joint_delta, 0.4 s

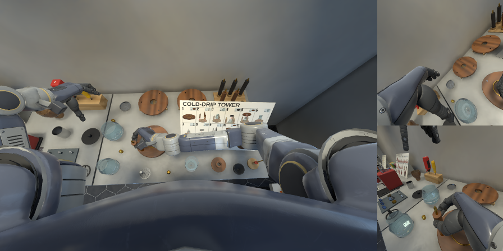R joints 6 34 -100 85 -8 -33 109, 292 242 137, -24 67 -71, 93 37 4, 17, tips 15 31 124, 19 64 125, 7 62 125, -10 40 59, -21 40 53. L joints 97 48 -67 114 66 -84 -15, 401 371 312, 5 -1 -100, -96 27 -6, 96, tips 15 12 123, 21 -106 124, 4 -106 125, -13 -107 122, -28 -104 102. Torso joints 709. Base. Head -3 66. Camera 92 -1 766, 41 -2 -91, -5 -100 0

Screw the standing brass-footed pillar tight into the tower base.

R486437542508427439524485t502532486i501481493m499483493r499502498l500501499 L502500500500501500499500 B500500500
